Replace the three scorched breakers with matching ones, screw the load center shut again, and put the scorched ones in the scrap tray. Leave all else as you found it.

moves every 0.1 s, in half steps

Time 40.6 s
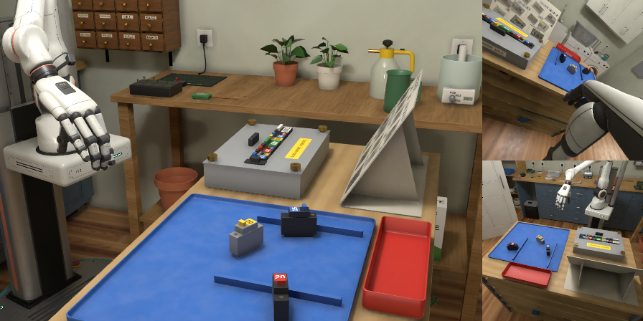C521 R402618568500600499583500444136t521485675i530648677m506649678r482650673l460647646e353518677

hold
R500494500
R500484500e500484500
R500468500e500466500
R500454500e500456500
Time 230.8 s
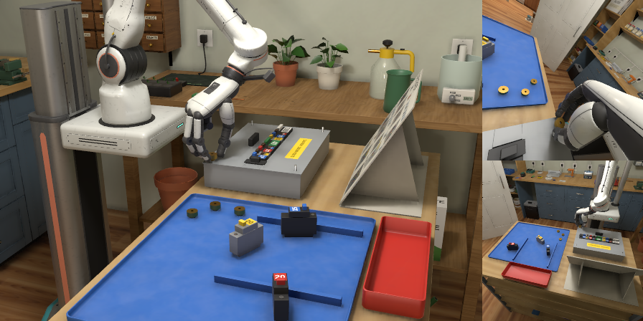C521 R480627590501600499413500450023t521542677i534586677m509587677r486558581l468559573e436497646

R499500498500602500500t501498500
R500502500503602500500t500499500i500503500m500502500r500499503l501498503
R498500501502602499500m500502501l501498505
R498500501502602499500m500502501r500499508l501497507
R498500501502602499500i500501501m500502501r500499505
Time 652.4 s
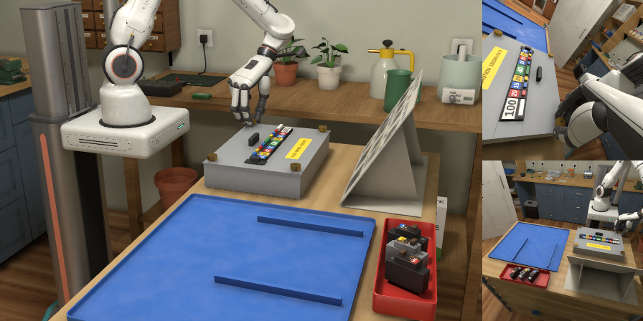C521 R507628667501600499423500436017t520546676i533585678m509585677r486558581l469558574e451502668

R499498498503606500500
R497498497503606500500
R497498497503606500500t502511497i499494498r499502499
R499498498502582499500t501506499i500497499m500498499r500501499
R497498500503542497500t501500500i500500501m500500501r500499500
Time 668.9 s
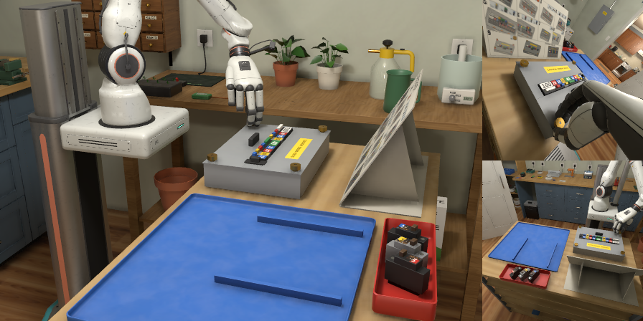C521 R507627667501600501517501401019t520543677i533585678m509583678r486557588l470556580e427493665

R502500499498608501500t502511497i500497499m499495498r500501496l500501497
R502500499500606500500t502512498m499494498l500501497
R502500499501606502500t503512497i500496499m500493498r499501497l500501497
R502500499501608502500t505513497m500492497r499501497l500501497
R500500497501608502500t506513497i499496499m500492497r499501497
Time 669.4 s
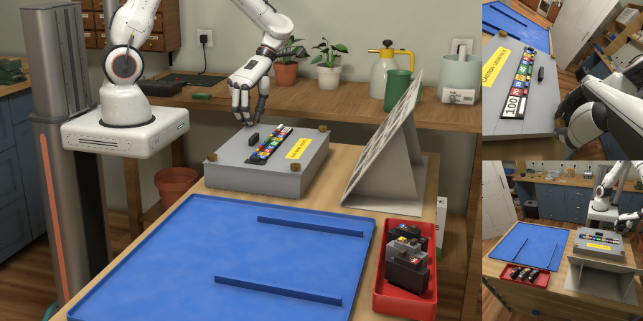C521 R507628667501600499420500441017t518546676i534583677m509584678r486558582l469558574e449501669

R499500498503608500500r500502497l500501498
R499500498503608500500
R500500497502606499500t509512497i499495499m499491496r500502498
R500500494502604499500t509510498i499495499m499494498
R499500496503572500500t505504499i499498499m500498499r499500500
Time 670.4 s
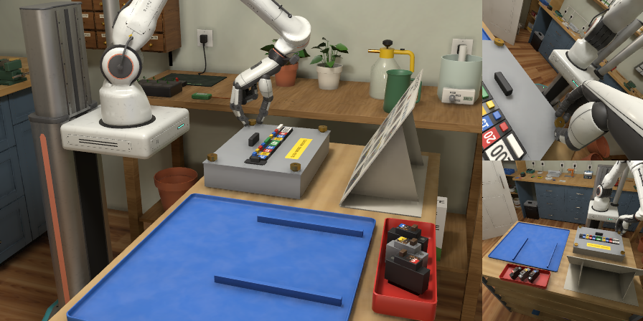C521 R507628667501600501400501498020t517544676i534587678m509585678r486559581l469559573e456504662

R499502498497434500500t505506500i499497500m500497499r500498512
R499500498497464500500t504512498i499495499m500494498r500499506l501498505
R500502497498486501500t500514497i499494499m500493498r500501496l501501497
Ri499495498m500493497r500500496l501501496
Rt498512496i499494498r500501496l501501497
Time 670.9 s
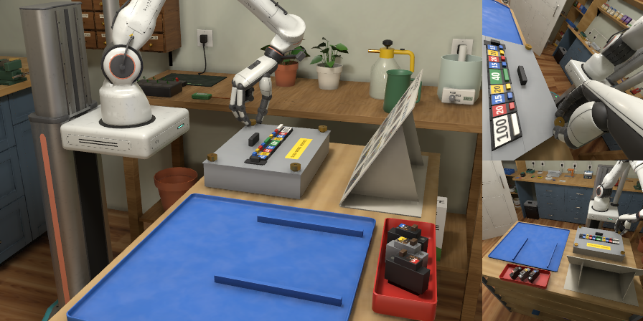C521 R507628668501600501406501466018t521546677i533586678m509585678r486558586l470557578e454503666

Rr500501496l501501497
Rt498513496m500492497l500501497
R499502496500502500500t499521493i499490497m500489495r499501496l500501497
R499502496500508500500t499524492i499489496m499487494l500501497
R499502496498536501500r499501497l500501498
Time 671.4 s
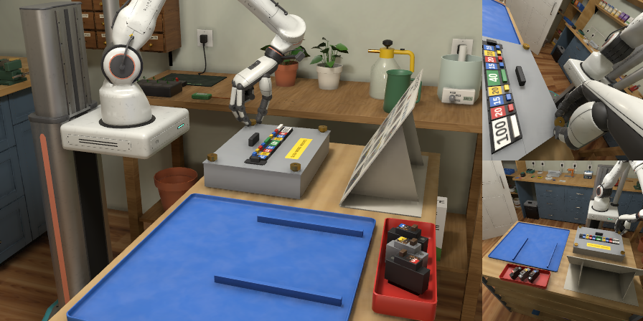C521 R507628667501600500404501472016t520547676i534584677m508584678r486559581l469559573e454503666

R497500497498570501500i498490497r500502498
R499500498501588502500m500488495
R497500500503590500500
R498500501503562500500
R500500503502526499500t510522494i498494498m499486495l500500499
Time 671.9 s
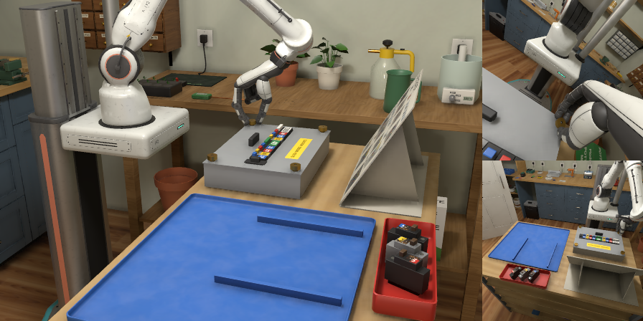C521 R507628666500600500407500537013t511549675i534581677m509585678r486561580l469559573e456504658

hold
Rt513522494m499486494
Rt511519495i498495498m500488495
R500500503502498499500t504508498i499498499m500495498
R500500503502492499500t499500500i500499500m500499500
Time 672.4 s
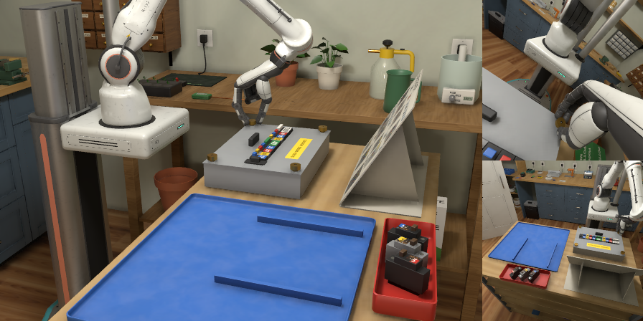C521 R507628666500600501406500535014t511548675i534582677m509585678r486561580l468559572e456504658

R500498503500492500500t499499500i500501500m500501500
R498494504500494500500t500498500i500502500m500501500
R498482504t500498500i500502500m500502500
R500468503t501496500i499504500m500505500r500500501l500500501
R500472500t505490501i500511500m500510500r500500505l500499504
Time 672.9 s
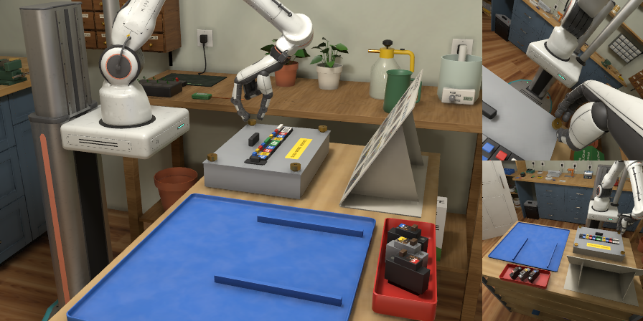C521 R507624667500600501405500531021t511545675i534585677m509588678r486561580l468559572e454503659

Rt508491501i499512501m500509500r500498505l501498504
Rt508494501r500497510l502497508
Rl501499504
Rt503500500r500501505l500500502
R497486500t502494500i500505500m500505500r500500503l500500502
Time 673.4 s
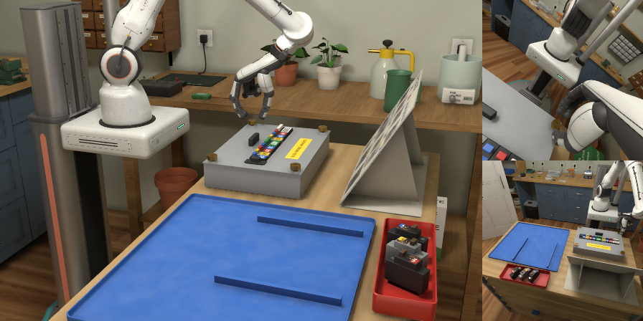C521 R507623667500600501405500531040t520536676i533597678m509597678r486558591l469557580e454503659

R497470500t501499500i500501500m500501500r500500503
R494446500t500494500i500505500m500505500r500499502
R492426499t500491500i500509500m500509500r500499501l501500502
R484414503t500485500i500515500m500515500r500499501l501500502
R477412506t500483500i500517500m500517500
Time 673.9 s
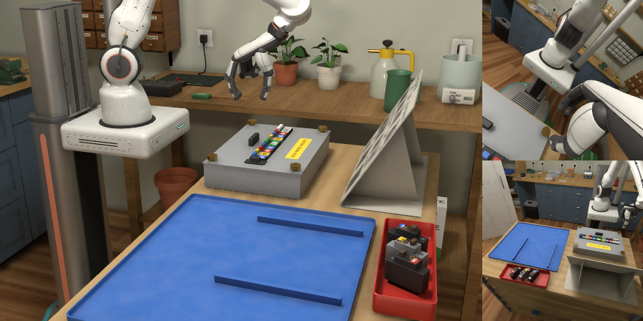C521 R505605668501600501405501531068t521522677i533611678m509611678r486557594l470556583e445498658

R474416509498500501500t500482500i500518500m500517500l500499502
R475420508t500482500i500518500m500517500
R481436505t500482500i500517500m500518500
R487458503t500482500i500515500m500518500
R493480501t500483499i500516499m500518500
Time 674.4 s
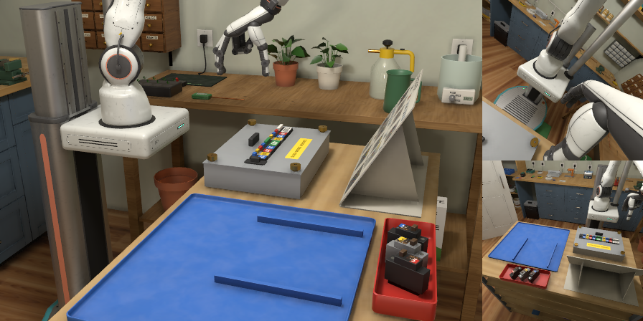C521 R500588670501600501405501531125t521493677i534639679m509640679r486557594l469555585e434495658

R496492498t501488498i500512498
hold
Rm500502499
R497498500
R497498500
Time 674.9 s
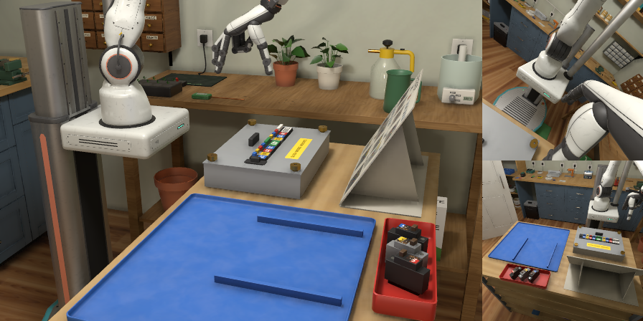C521 R500588670500600500405500531136t522485675i533643679m509649678r486557594l469555585e434495658

hold
hold
hold
hold
hold
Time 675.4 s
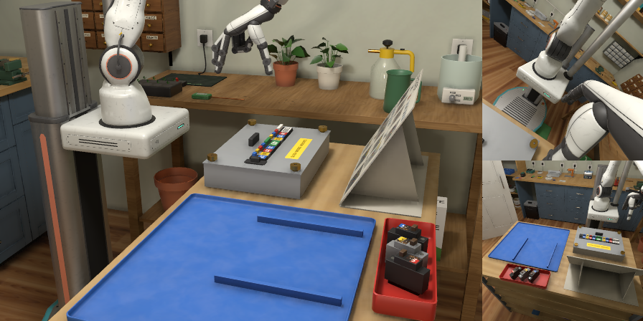C521 R500588670500600500405500531136t522484675i533643679m509649678r486557594l469555585e434495658

hold
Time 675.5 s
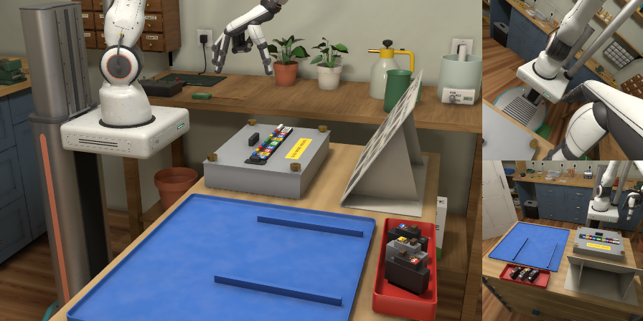C521 R500588670500600500405500531136t522484675i533643679m509649678r486557594l469555585e434495658

hold
hold
hold
hold
hold
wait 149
done
